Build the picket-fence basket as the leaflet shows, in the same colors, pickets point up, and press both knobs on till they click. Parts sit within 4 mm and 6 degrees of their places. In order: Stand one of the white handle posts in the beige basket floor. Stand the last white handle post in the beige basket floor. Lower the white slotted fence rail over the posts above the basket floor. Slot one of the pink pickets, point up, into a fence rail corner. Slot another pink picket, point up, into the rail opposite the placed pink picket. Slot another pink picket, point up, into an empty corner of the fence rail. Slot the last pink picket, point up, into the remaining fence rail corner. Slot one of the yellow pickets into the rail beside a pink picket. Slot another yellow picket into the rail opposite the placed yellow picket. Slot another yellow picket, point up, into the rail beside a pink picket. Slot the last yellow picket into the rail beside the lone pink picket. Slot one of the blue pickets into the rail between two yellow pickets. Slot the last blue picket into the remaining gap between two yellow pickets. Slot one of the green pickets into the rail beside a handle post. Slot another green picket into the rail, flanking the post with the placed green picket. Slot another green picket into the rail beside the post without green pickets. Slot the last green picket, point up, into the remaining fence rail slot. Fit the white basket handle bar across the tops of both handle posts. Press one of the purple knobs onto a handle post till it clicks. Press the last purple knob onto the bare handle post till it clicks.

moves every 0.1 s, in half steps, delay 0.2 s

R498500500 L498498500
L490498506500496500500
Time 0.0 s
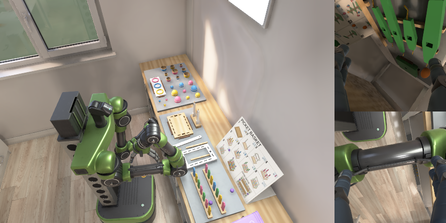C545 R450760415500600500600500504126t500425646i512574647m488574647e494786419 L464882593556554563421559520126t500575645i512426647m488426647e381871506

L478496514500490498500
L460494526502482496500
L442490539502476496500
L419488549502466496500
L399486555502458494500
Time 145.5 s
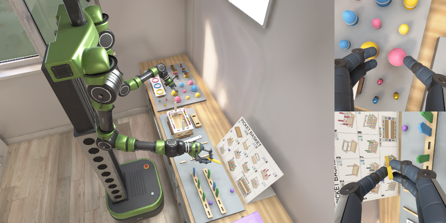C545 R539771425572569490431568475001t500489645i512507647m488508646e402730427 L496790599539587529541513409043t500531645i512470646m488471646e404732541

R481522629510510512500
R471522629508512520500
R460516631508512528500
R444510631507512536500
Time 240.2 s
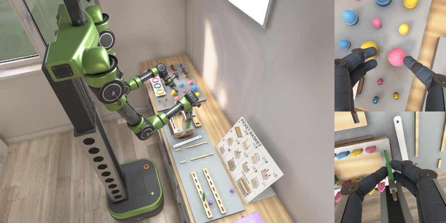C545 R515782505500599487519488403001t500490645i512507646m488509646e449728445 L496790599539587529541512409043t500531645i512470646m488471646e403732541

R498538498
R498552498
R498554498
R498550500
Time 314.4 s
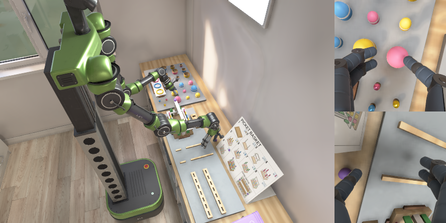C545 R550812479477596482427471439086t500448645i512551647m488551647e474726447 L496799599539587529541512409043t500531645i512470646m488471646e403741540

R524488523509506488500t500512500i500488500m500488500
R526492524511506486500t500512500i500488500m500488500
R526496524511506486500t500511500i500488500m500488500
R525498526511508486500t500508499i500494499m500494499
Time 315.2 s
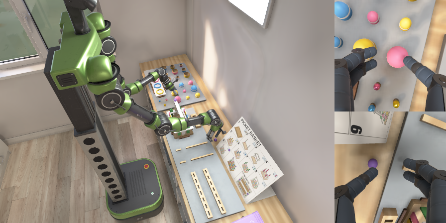C545 R558809487489599492420486442042t500471645i512530646m488529646e474725449 L496799599539587529541512409043t500531645i512470646m488471646e403741540

R522504521509506488500t500496501i500501501m500502501
R515502515
hold
hold
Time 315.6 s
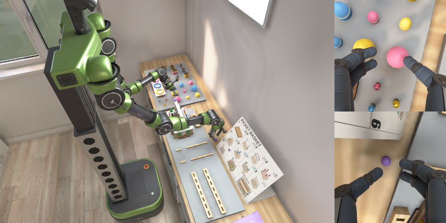C545 R563810492497600498417497445033t500475645i512525646m488525646e476724450 L496799599539587529541512409043t500531645i512470646m488471646e403741540

hold
hold
R496500499
R498508500e504508501 L498496498e502510500
R498518500e504520501 Le502522500
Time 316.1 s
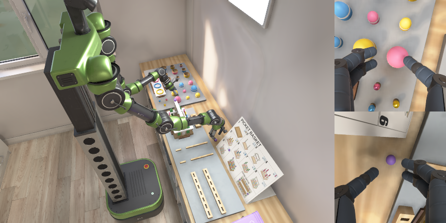C545 R564810492498600499416498445038t500472645i512527646m488527647e476724450 L496799599539587529541512409043t500531645i512470646m488471646e403741540

R498528498e504530501 Le502532500
R498528498e502530500 L498498500e502532500
R498524498e502524500 L498500500e502526502
R498514498e504514501 L498500500
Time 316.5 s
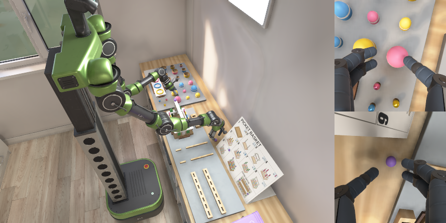C545 R564815492498600499416498445038t500472645i512527646m488527647e476728450 L496799599539587529541513409043t500531645i512470646m488471646e403746540

hold
hold
hold
R498512500t500502500i500497500m500497500
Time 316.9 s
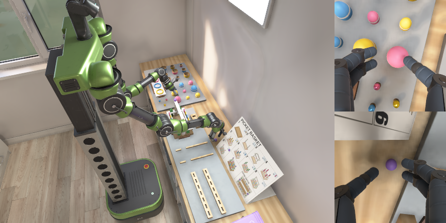C545 R564816492498600499416498445038t500472645i512527646m488527647e476730450 L496799599539587529541512409043t500531645i512470646m488471646e403748540

R498522498500500498500t500504500i500495500m500495500
R496530497m500495500
R496528497t500504500i500495500m500495500
Rt500504500i500496500m500495500
Rt500504500i500496500m500495500
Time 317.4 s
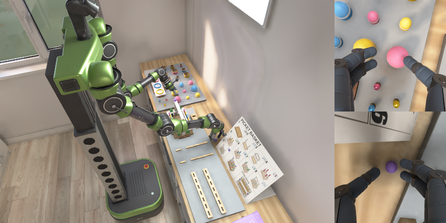C545 R564820492499600499416498445031t500475645i512523646m488523647e477729451 L496800599539587529541512409043t500531645i512470646m488471646e403748540

Rt500504500i500496500m500495500
Rt500504500i500496500m500495500
Rt500504500i500496500m500495500
Rt500504500i500496500m500495500
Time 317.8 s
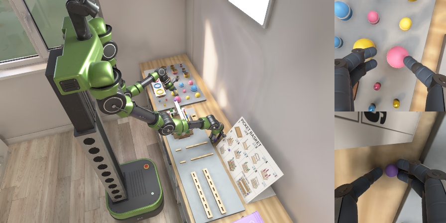C545 R564822492499600499416498445020t500480645i512518646m488517647e478728451 L496800599539587529541512409043t500531645i512470646m488471646e403748540

Rt500504500i500495500m500495500
Rt500499500i500499500m500499500
Rt500511496i500492497m500491496
Rt500522489i500483492m500483491
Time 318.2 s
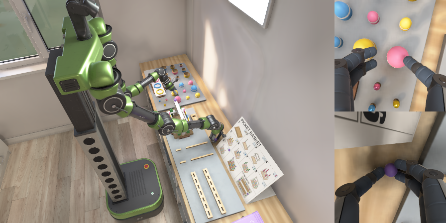C545 R564822492499600499416498445015t500483645i512515647m488514647e478728451 L496800599539587529541512409043t500531645i512470646m488471646e403748540

Rt500530483i500477488m500477488
Rt500524486i500480490m500480490
Rt500517492i500484493m500485493
Rt500515493
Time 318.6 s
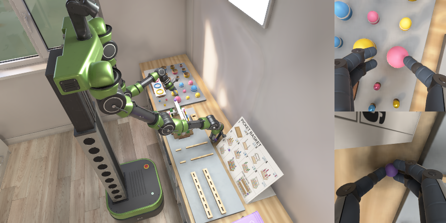C545 R564822492499600499416498445009t500486643i512513646m488511646e478728451 L496800599539587529541512409043t500531645i512470646m488471646e403748540

Rt500512495i500488495m500488495
R498494500t500510497i500489496m500490496
R498488500t500508497i500491496m500491496
R498478500t500507497m500492497
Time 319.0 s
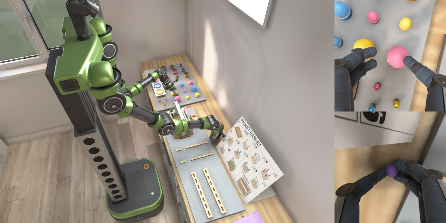C545 R564822492499600499416498445009t500486643i512514646m488511646e478728451 L496800599539587529541512409043t500531645i512470646m488471646e403748540

R498468498t500507498i500492497m500494498
R498456498m500495498
R496458497t500507498i500493497
Ri500494498m500496499
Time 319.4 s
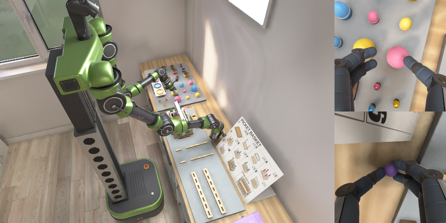C545 R564818492499600499416499445011t500484644i512514646m488511646e476730450 L496800599539587529541512409043t500531645i512470646m488471646e403748540

Rt500507498
R498496500
Rt500506498m500495498
hold
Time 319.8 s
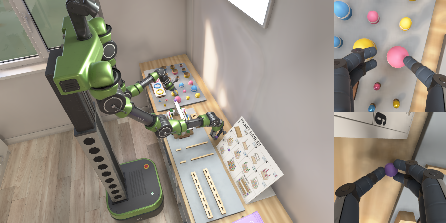C545 R564814492499600499416499445011t500485644i512514646m488511646e474732450 L496800599539587529541512409043t500531645i512470646m488471646e403748540

R498494498
R498474498
R498448498
R498414498500492500500
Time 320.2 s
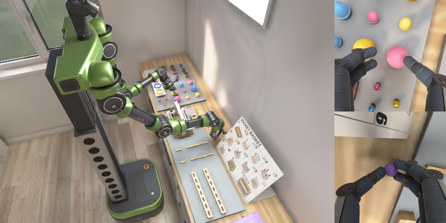C545 R564814492499600499416498445011t500485644i512514646m488511646e474732450 L496800599539587529541512409043t500531645i512470646m488471646e403748540

R498388500500484502500
R498370500498474502500
R498364500498468502500t500507497i500493497
R496360499498462502500t500508497i500492497m500494498
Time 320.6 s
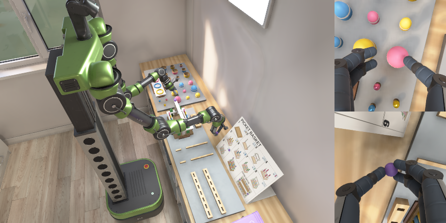C545 R564797492499600498420498439011t500485644i512514646m488511646e471734448 L496800599539587529541512409043t500531645i512470646m488471646e403748540

R492360500498460502500t500509496i500491496m500493497
R481360502497458504500
R464368507497458504500
R436388513497456504500t500509497i500491497
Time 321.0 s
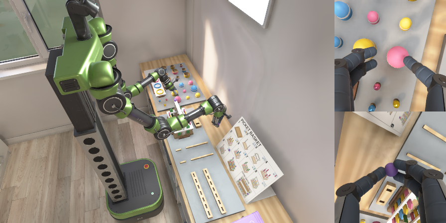C545 R563776492499600497434497425010t500485644i512514646m488511646e473733448 L496800599539587529541512409043t500531645i512470646m488471646e403748540

R408414522497456504500
R383448524497456504500
R370474528497458504500
R361490528497458504500
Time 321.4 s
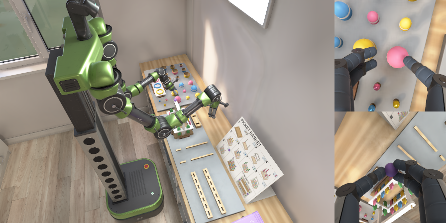C545 R553758495499600495454495411010t500485644i512513646m488511646e472733449 L496800599539587529541512409043t500531645i512470646m488471646e403748540

R359498528497458504500
R360500526497460504500
R363506522497462504500
R373514520497466504500
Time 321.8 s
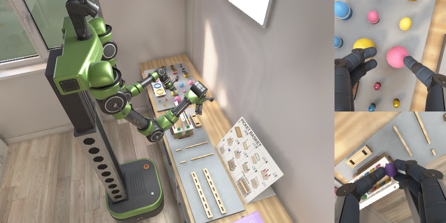C545 R530756500500600493478493403010t500485644i512514646m488511646e462739448 L496800599539587529541512409043t500531645i512470646m488471646e403748540

R390526516498472502500
R427538509500482502500
R460544504500490502500
R488534500
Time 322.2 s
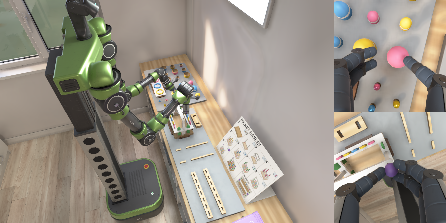C545 R508759503501600491498491400010t500485644i512513646m488511646e447744445 L496800599539587529541512409043t500531645i512470646m488471646e403748540

hold
hold
hold
hold
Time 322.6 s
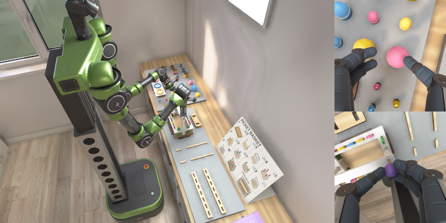C545 R507764504500600491500491400010t500485644i512513646m488511646e445745443 L496800599539587529541512409043t500531645i512470646m488471646e403748540

R496516499
R496532501
R496540499
R498534500
R498526498
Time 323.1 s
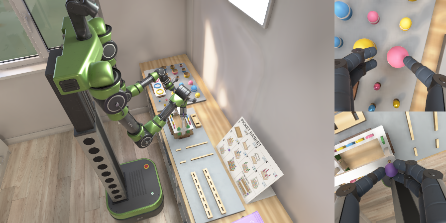C545 R507767504500600491500491400010t500485644i512513646m488511646e444745442 L496800599539587529541512409043t500531645i512470646m488471646e403748540

R498520498
hold
hold
hold
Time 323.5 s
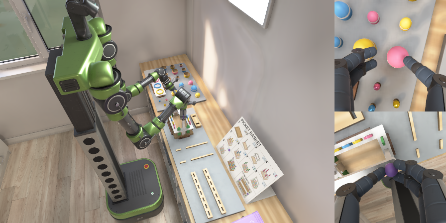C545 R507772504500600491500491400010t500485644i512513646m488511646e443746441 L496800599539587529541512409043t500531645i512470646m488471646e403748540

hold
Rt500512495i500488495m500491497
Rt500521489i500481491m500484493
Rt500526486i500478489m500480491
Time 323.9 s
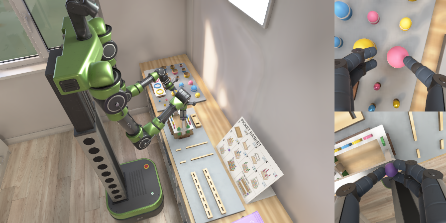C545 R507772504500600491500491400010t500485644i512513646m488511646e443746441 L496800599539587529541512409043t500531645i512470646m488471646e403748540

R498500500i500478489m500480490
R498504500i500477489
R498510500t500524487
R498512498
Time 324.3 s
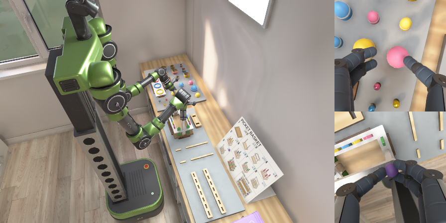C545 R507772504500600491500491400008t500486643i512513646m488511646e443746441 L496800599539587529541512409043t500531645i512470646m488471646e403748540

R498514498
R498516498
R496520497
Rt500522489i500476488
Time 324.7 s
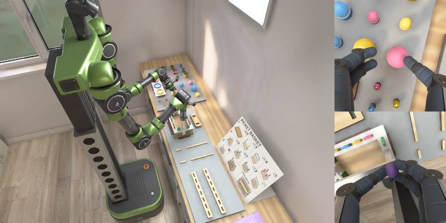C545 R507773504500600491500491400008t500487642i512514646m488511646e443746441 L496799599539587529541512409043t500531645i512470646m488471646e403748540

Rt500523487i500478489m500479489
R499518496
hold
hold
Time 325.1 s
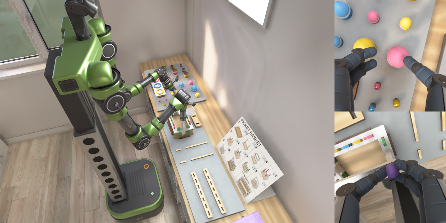C545 R507774504501600491500491400008t500488642i512514646m488512645e443746441 L496800599539587529541512409043t500531645i512470646m488471646e403748541

hold
R497510495t500512495i500488496m500488496
R497506495t500499500i500499500m500499500
R497502495i500501500m500501500
R499498496
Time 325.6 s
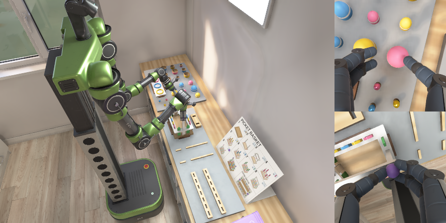C545 R507774504501600491500491400009t500488641i512515646m488512645e443746441 L496800599539587529541512409043t500531645i512470646m488471646e403748541

R497494495
R496492497
R496490497i500498500m500498500
R498492498
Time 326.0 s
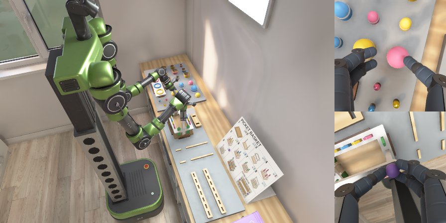C545 R507773504500600491500491400012t500486642i512517646m488514646e443746441 L496800599539587529541512409043t500531645i512470646m488471646e403748540

R498494498i500497499m500497499
Rt500502500
Ri500497499
Rt500503499i500497499m500497499
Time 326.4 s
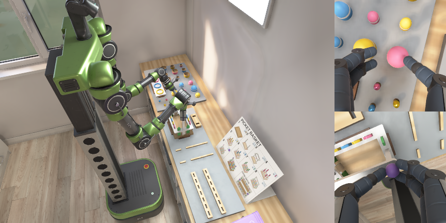C545 R507772504500600491500491400012t500486642i512517646m488514646e443746441 L496800599539587529541512409043t500531645i512470646m488471646e403748540

hold
hold
Rt500502501i500494499m500495499
Rt500509497i500489496m500489496
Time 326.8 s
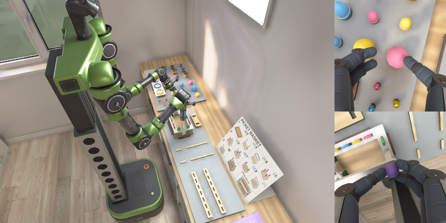C545 R507772504500600491500491400012t500486642i512516646m488513646e443746441 L496800599539587529541512409043t500531645i512470646m488471646e403748540

Rt500515494i500484494m500485494
Ri500486494m500487494
Rt500517492i500485494m500486494
hold
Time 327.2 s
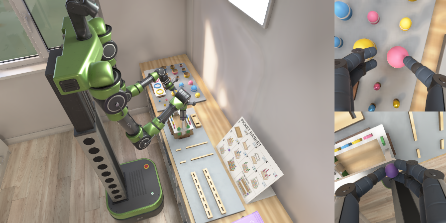C545 R507772504500600491500491400010t500486643i512514646m488511645e443746441 L496800599539587529541512409043t500531645i512470646m488471646e403748540

Rt500516493
hold
R498504498
R498510498
R498514498
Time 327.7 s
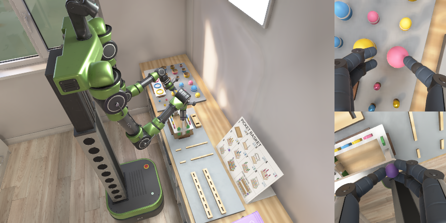C545 R507772504500600491500491400009t500487642i512514646m488511645e443746441 L496800599539587529541512409043t500531645i512470646m488471646e403748540

R498516498
R498516500
R498522498t500518492i500483493m500483493
R498524498t500520490i500480491m500481491
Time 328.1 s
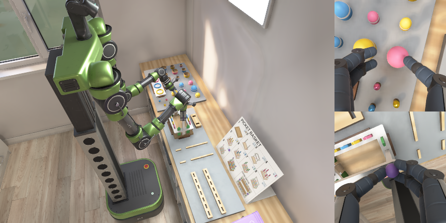C545 R507774504500600491500491400009t500487642i512515646m488512645e442746441 L496799599539587529541512409043t500531645i512470646m488471646e403748540

Rt500523488i500478490m500479490
R499524496
Rt500522489
hold
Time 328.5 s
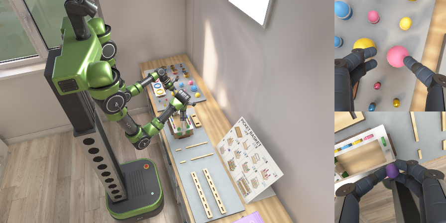C545 R507774504501600492500492400008t500488642i512515645m488512645e443745441 L496799599539587529541512409043t500531645i512470646m488471646e403748541

hold
R497514495t500511495i500488496m500489496
R497506495t500500499i500499500m500499500
R499502496t500499500i500501500m500501500
R499498496
R496494497
R496490497502500500500
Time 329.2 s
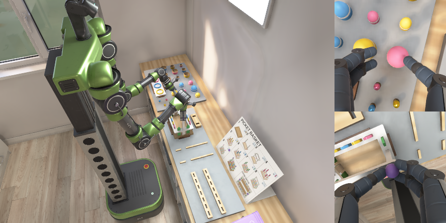C545 R507774504500600491500491400012t500486641i512516646m488513645e443746441 L496800599539587529541512409043t500531645i512470646m488471646e403748541

R497484493514500501500
R500478490527500499500
R500474488537500500500
R500472488539500500500
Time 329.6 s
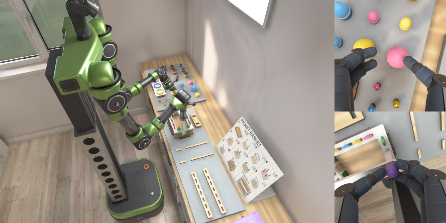C545 R507773504500600493500493400013t500485642i512517646m488514645e442746441 L496799599539587529541512409043t500531645i512470646m488471646e403748540

R498480491529500500500t500502500i500498500m500498500
R499488494516500499500t500502499
Rt500503499m500498499
Ri500498499
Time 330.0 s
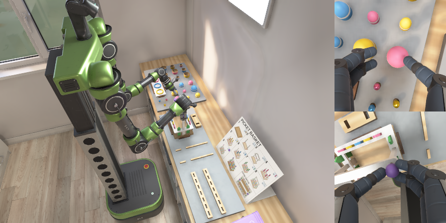C545 R507768503500599514500514401013t500485642i512517646m488514646e438747435 L496799599539587529541512409043t500531645i512470646m488471646e403748540

R498500500
hold
Ri500497499
Rt500498502m500499500
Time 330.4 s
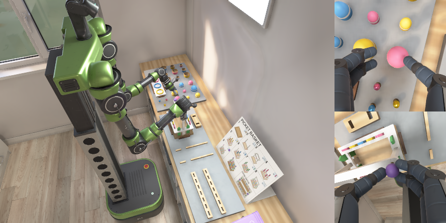C545 R507768503500599516500516401012t500486642i512517646m488514645e438747435 L496800599539587529541512409043t500531645i512470646m488471646e403748540

Rt500505499i500492497m500493498
Rt500513495i500486495m500487495
Rt500517493i500486495m500487495
Rt500517493m500487495
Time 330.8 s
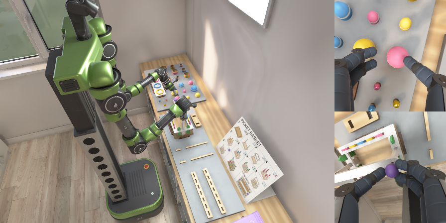C545 R507768503500599516500516401012t500485643i512515645m488512645e438747435 L496799599539587529541512409043t500531645i512470646m488471646e403748540

Ri500486495
Rt500515493
Rm500486494
hold
